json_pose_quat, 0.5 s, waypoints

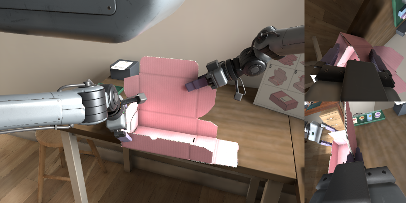R 465 -76 908, -8 87 -49, 100 5 -6, 7. L 311 97 813, 63 4 -78, 71 38 59, 94. Base. Camera -336 -243 1289, 82 31 -48, 35 -94 -1
{"right": {"position": [0.465, -0.076, 0.908], "rotation": [0.385, -0.604, -0.616, -0.329], "gripper": 0.007}, "left": {"position": [0.311, 0.097, 0.813], "rotation": [0.268, 0.518, 0.787, 0.201], "gripper": 0.094}, "base": [0.000, 0.000, 0.000]}

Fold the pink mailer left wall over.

{"right": {"position": [0.455, -0.076, 0.907], "rotation": [0.375, -0.596, -0.626, -0.335], "gripper": 0.000}, "left": {"position": [0.326, 0.056, 0.802], "rotation": [0.189, 0.534, 0.812, 0.139]}}
